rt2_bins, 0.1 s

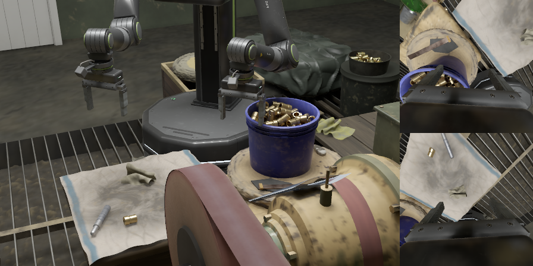R 598 -37 521, 0 0 -100, 0 -100 0, 110. L 444 332 485, 0 0 -100, 0 -100 0, 110. Camera 1815 870 1175, -80 -40 -45, -43 90 -3

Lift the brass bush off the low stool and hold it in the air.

0 128 127 128 128 128 127 23 129 127 128 128 128 127 19
